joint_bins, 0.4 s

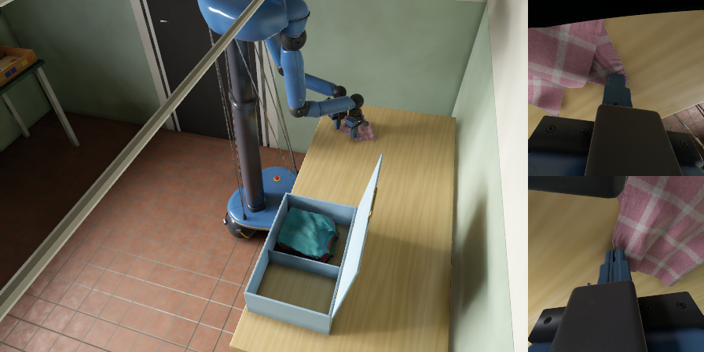R joints 0 -3 90 0 -86 -111, 422 -216 31, 3 0 -100, 93 36 3, 2. L joints -45 14 66 0 -80 -40, 386 -89 14, 1 0 -100, -100 -8 -1, 0. Torso joints 787. Base. Camera -509 -1739 1469, 18 69 -70, 95 -32 -7

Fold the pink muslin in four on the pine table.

138 137 141 129 116 114 0 128 128 128 128 128 128 8 128 128 128 128
